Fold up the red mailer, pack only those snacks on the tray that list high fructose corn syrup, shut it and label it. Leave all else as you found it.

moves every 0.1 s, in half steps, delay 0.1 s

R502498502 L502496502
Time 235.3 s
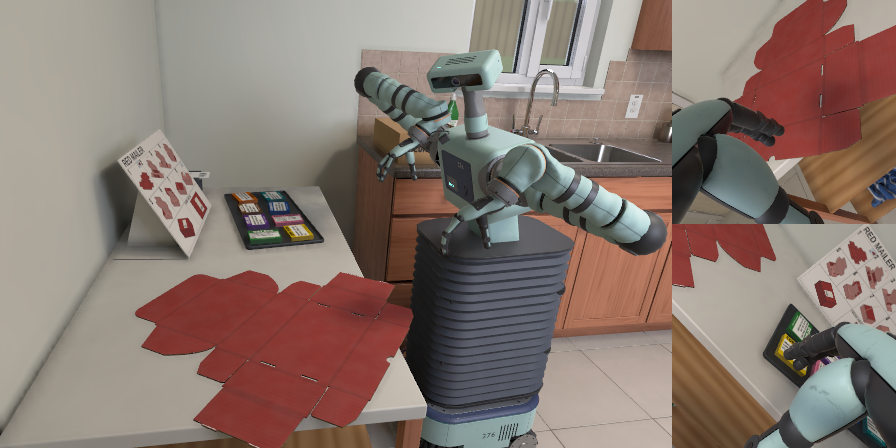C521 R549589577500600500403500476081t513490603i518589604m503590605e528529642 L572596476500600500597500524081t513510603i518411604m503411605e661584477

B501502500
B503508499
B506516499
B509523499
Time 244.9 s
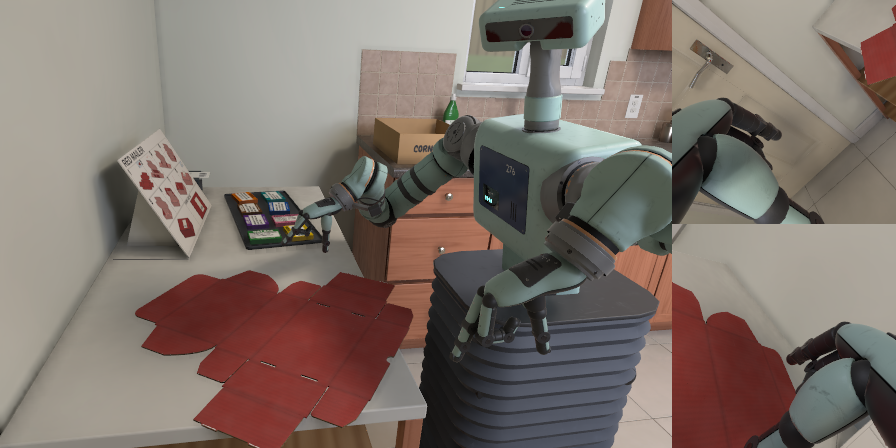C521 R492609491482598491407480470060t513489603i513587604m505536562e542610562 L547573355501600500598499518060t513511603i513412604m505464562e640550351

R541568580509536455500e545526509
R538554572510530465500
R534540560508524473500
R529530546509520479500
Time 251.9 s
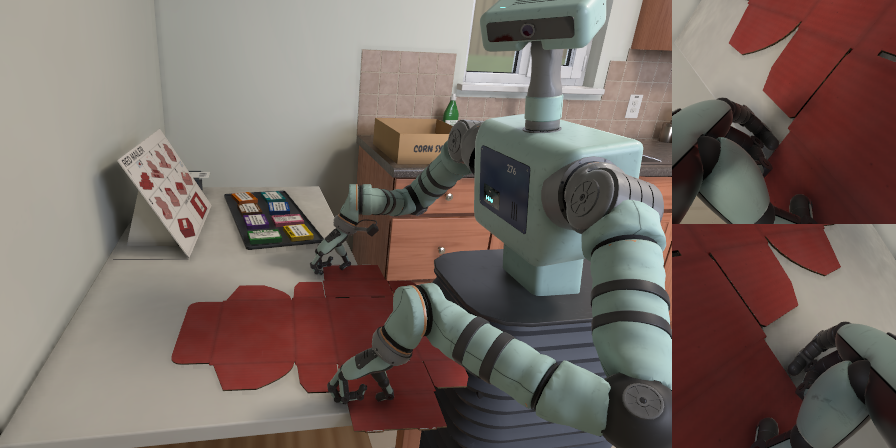C521 R504638524514599505406515469030t513511591i512571594m505536563e563607587 L522639409514599500599486502029t513489590i513432591m505464562e594596359

R498440500i499502500 L520486507500496496500
R502446500i501495498 L504464500
R502474500i501493498 L500440498i500500499
Ri501495498 L502446500i500499498
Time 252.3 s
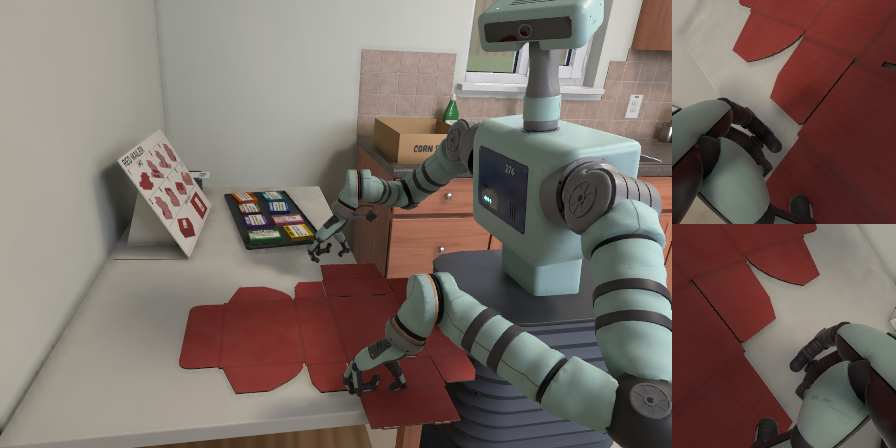C521 R503629524515599505406515469029t513511591i512570592m505536563e558603588 L524632409515599500599485504028t513489590i513434593m505464562e592592357

L502474502
hold
R502498500
hold
hold
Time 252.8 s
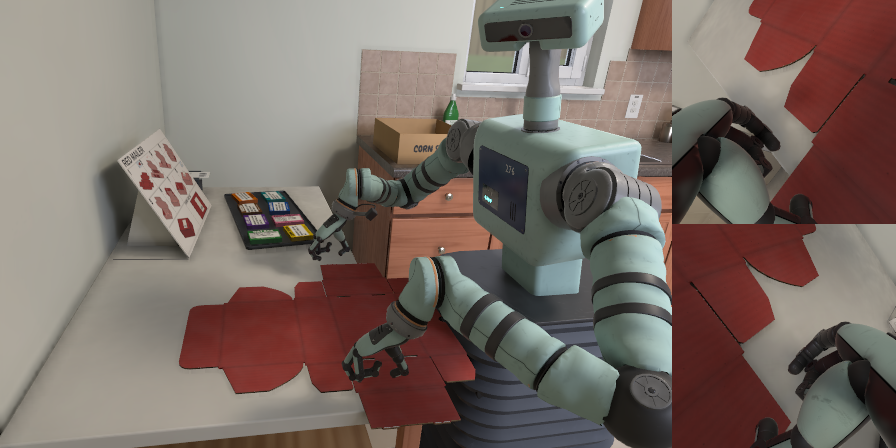C521 R503629524515599505406516469028t513511591i513568591m505536563e558603588 L524629409516599500599484504028t513489590i513433592m505464562e591590356

L502496500
L504494500
hold
hold
hold
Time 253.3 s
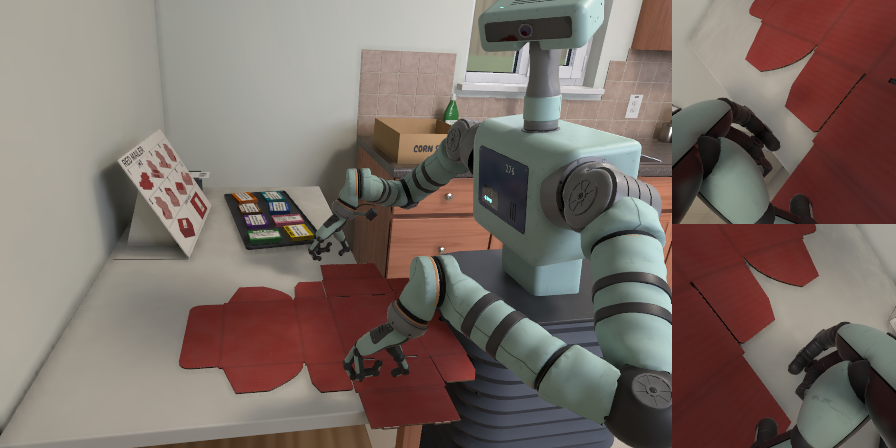C521 R503629524515599505406516469028t513511591i513568591m505536563e558603588 L524628409516599500599484504028t513489590i513433592m505464562e591590356

B495500500
B484501500
L506496502 B469501499
B456501499
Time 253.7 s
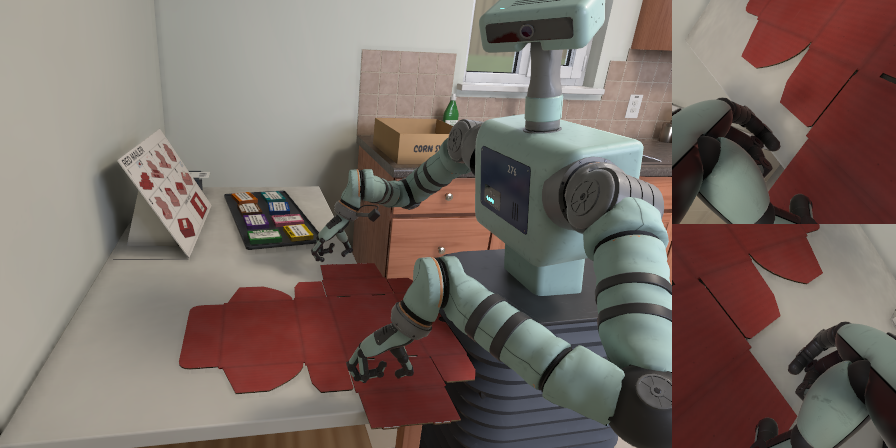C521 R509629525516599505406516469028t513511591i513568591m505536563e566603589 L529629410516599500599484504028t513489590i513433592m505464562e598590357

B448501499
B446501499
B450501500
B459501500
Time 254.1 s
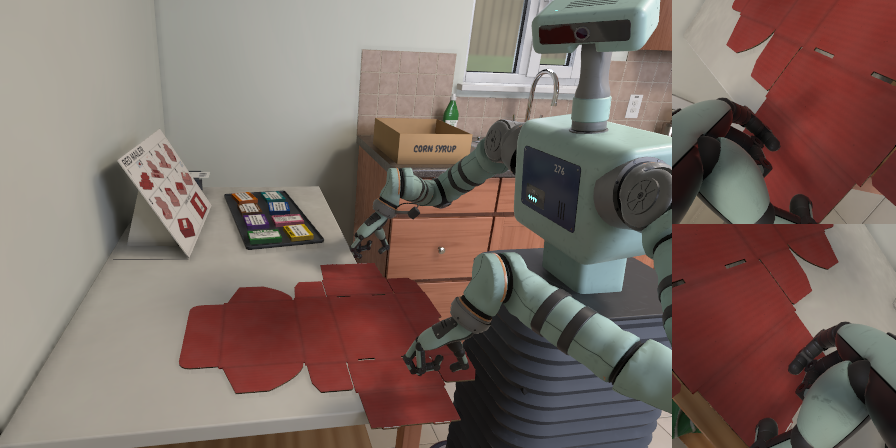C521 R534628529514599505406515469028t513511591i513568591m505536563e588603593 L554628415515599500599485504028t513489590i513433592m505464562e620590361

B472500499
B488500499
hold
hold
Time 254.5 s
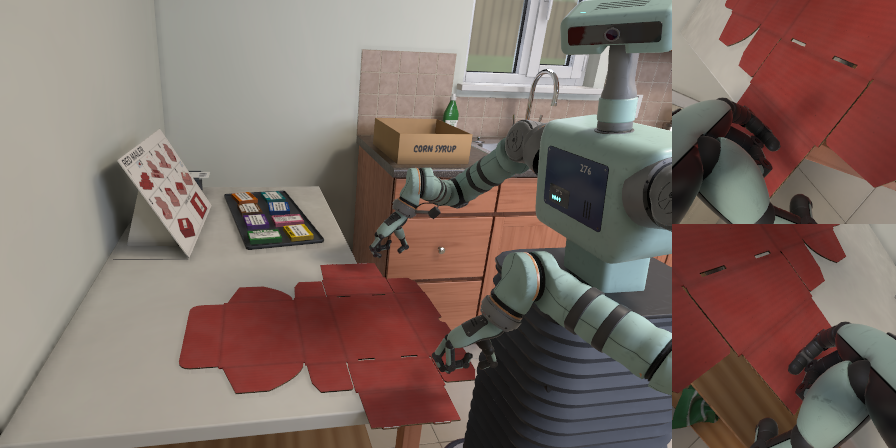C521 R541629530515599505406515470028t513511591i513568591m505536563e595603594 L561628416515599500599485503028t513489590i513433592m505464562e627590362

hold
hold
hold
hold
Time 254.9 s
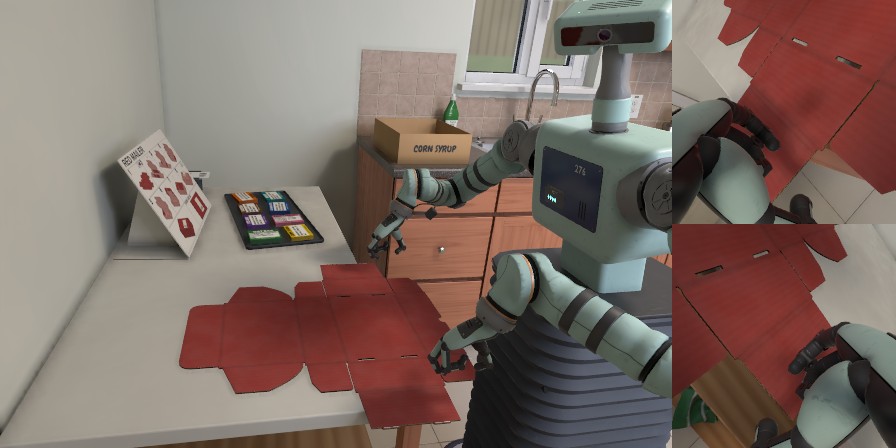C521 R540628530515599505406516469028t513511591i513568591m505536563e595603594 L560628416515599500599485503028t513489590i513433592m505464562e627590362

hold
hold
hold
R508496471495496514500 L483496521500514502500t500502501i500498500
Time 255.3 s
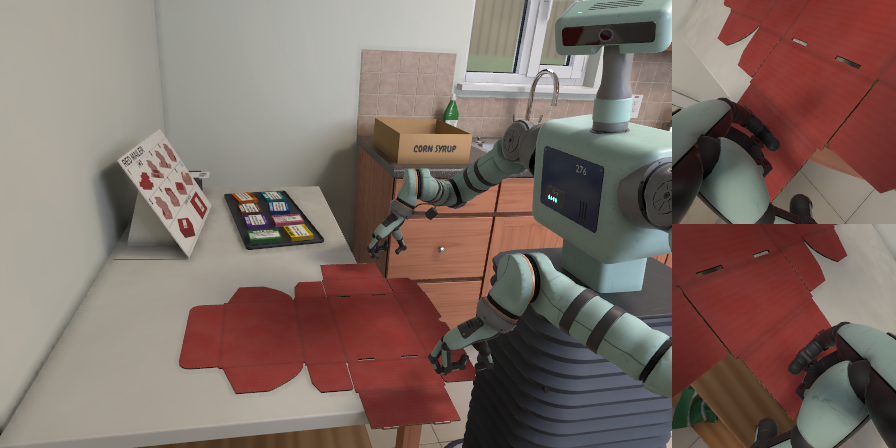C521 R540629530515599505406516470028t513511591i513568591m505536563e595603594 L560628416516599500599484503028t513489590i513433592m505464562e627590362

R513494441488492529500 L464496540502530504500t501507506i500492506
R514494431486492533500 L457496547504536504500t500510511i500487513
R514494431486492533500 L455498547502534506500t499513512i500485512
R518496431486490535500 L455498547502534506500t500515507i500489505
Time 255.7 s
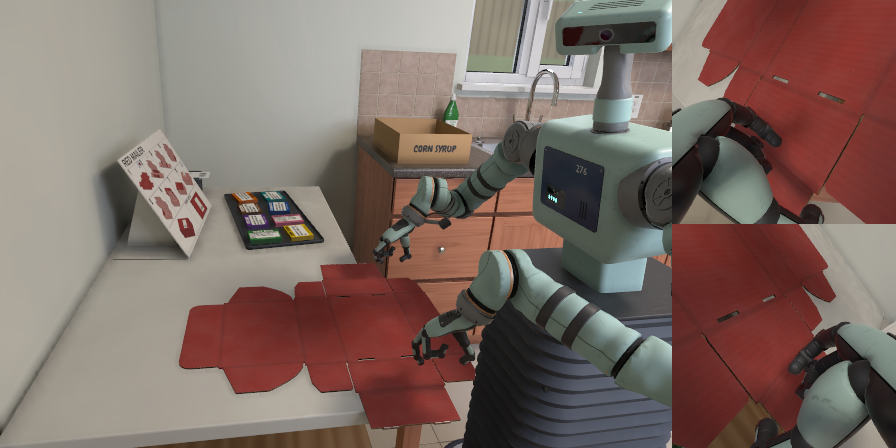C521 R542628516492600496407491464028t513511591i513568591m505536563e601611587 L551629425513599498597487479046t513499601i512418604m505464562e618593367

R524496430486490535500 L457496549504536504500t500510502i500493500
R534500430486492533500 L457496549504536506500
R544506429484492533500 L457496547504534506500t499502500
R556512429484490533500e555522481 L457496547504534506500
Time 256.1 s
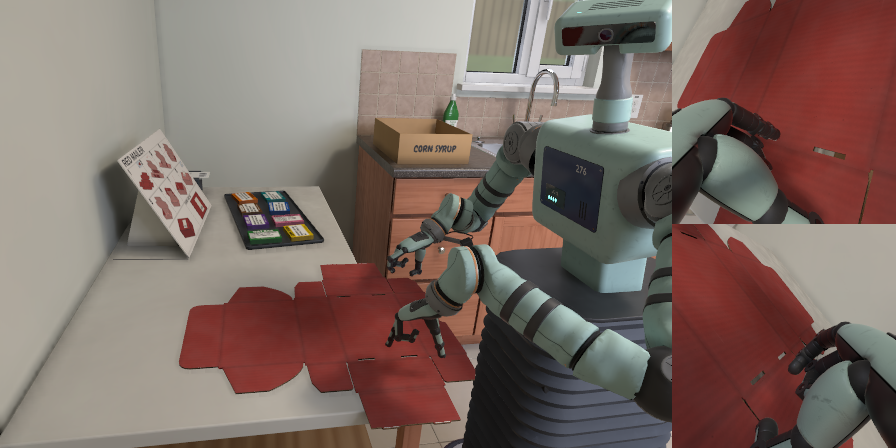C521 R548628500468593484415464460028t513511591i513568591m505536563e611619580 L540629435509600498588491454060t513510604i512411604m505464562e608595374

R568516430486490531500e559518483 L457496547502534506500t500501500
R578520433486490529500e567516480 L457496547502534506500
R579526439486492527500e567510482 L457496547504534506500
R548544457487496521500e545506485 L457496547504534506500
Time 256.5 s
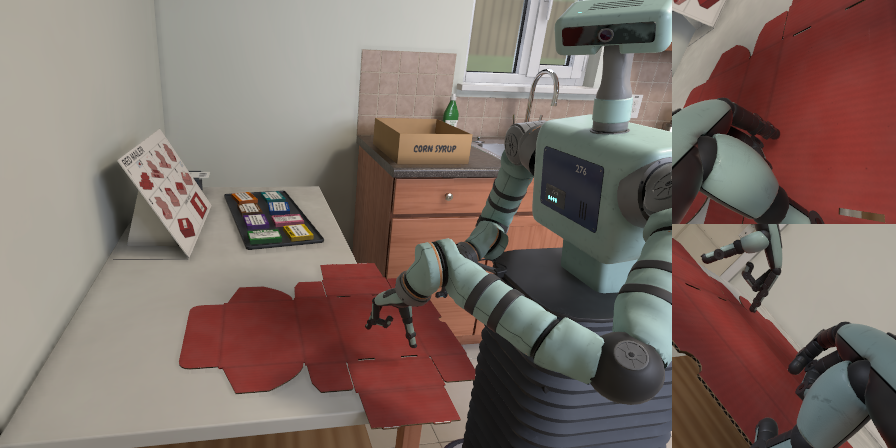C521 R563633484450582472428443460028t513511591i513568591m505536563e625622576 L530629446505600498573495432061t513510603i512411604m505464562e598595382

R512556473491498517500e521504489 L455496549502534506500
R499540488495498510500 L455498547502534504500
L457502545502534504500
L462520542502530506500
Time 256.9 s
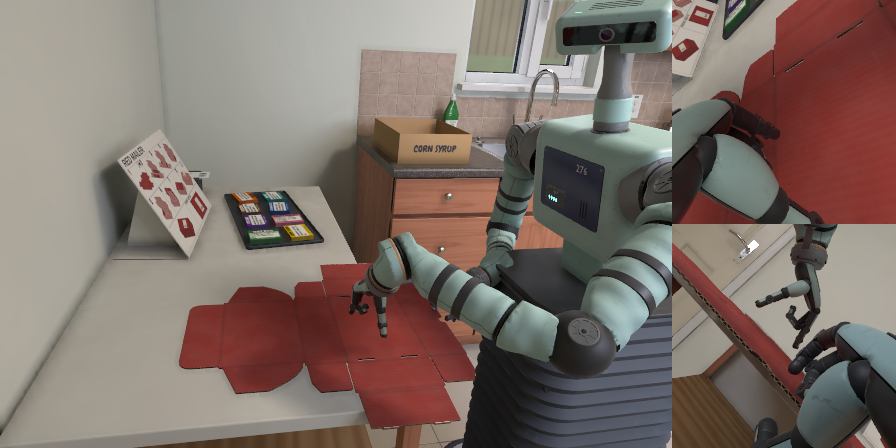C521 R565641480444576468434435462028t513511591i513568591m505536563e629623574 L519629456502600499552498415061t513510603i512411604m505464562e587593393

L470540536502526506500
L483546519
L496540504500504502500
L502524498
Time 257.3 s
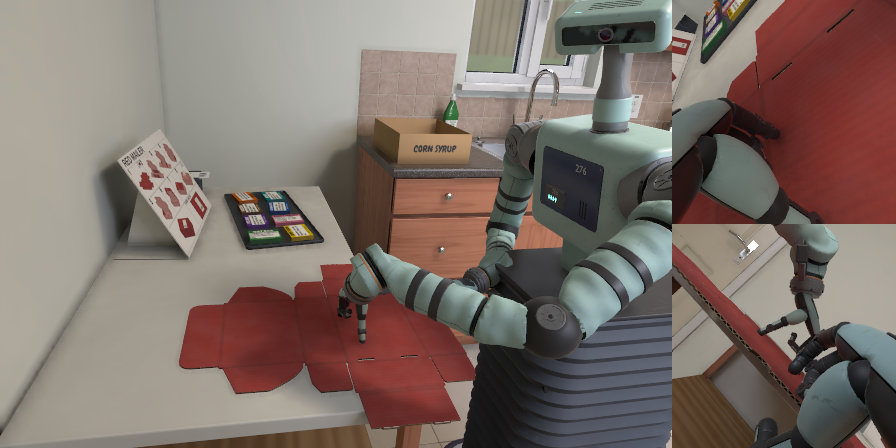C521 R565641480444576468434435462028t513511591i513568591m505536563e629623574 L515637461500600500541500409063t513512603i512411604m505464562e584594401

hold
Li502501501
Lt500497501
L502522496t500497501
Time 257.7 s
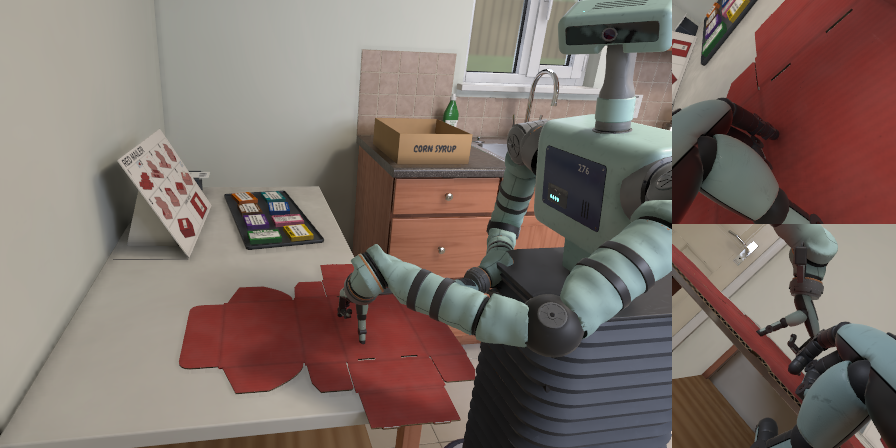C521 R565641480444576468434435462028t513511591i513568591m505536563e628623574 L515637461499600500541500409063t513513603i512411604m505464562e584594402

Lt500496501
R496498500 Li502501501
R496498498
Lt500495502
Lt500494502
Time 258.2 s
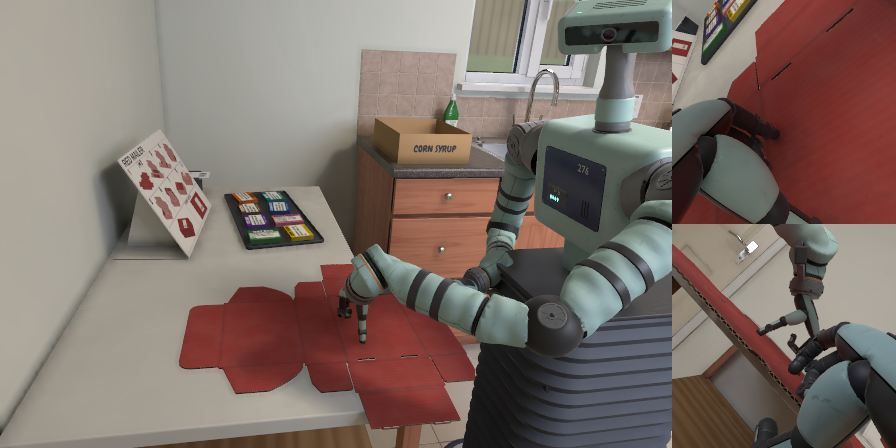C521 R565641480444576468434435462028t513511591i513568591m505536563e628623574 L515637461499600500542500409063t513513602i512411604m505464562e584594402

Li503501501
Lt500494502
R484498495 Lt500493502
R461494488500500502500
R445492483498498502500 Lt500493502
